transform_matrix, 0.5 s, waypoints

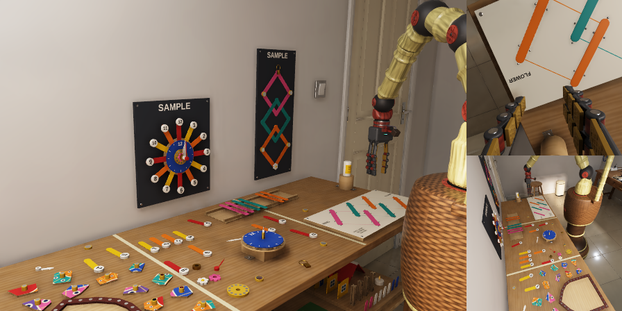R 557 -375 125, -1 0 -100, 22 98 0, 54. Base. Camera -344 1097 527, 77 -60 -21, -62 -79 1
matrix: -0.975 0.220 -0.005 0.557 0.220 0.975 -0.002 -0.375 0.004 -0.003 -1.000 0.125; gripper: 0.054
base: 0.000 0.000 0.000

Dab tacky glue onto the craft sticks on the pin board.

matrix: -0.995 -0.096 0.004 0.717 -0.096 0.995 -0.003 -0.393 -0.004 -0.003 -1.000 0.164
